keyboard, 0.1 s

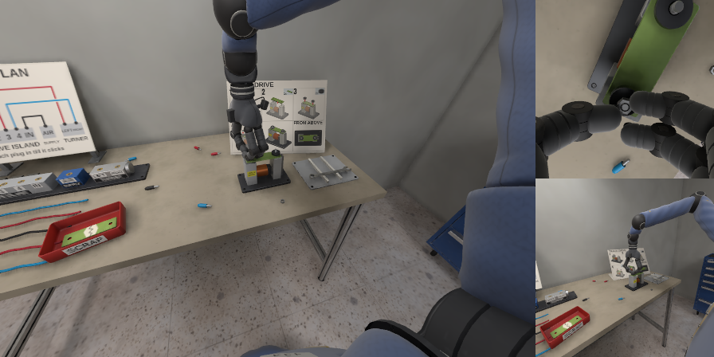R -65 312 488, -1 100 0, 64 0 -77, 2, tips 0 -15 159, 15 13 161, -15 7 158. Base. Head -14 40. Camera 433, 0 65 76, 100 0 0

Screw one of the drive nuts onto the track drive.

> a1 w1 e10 x2
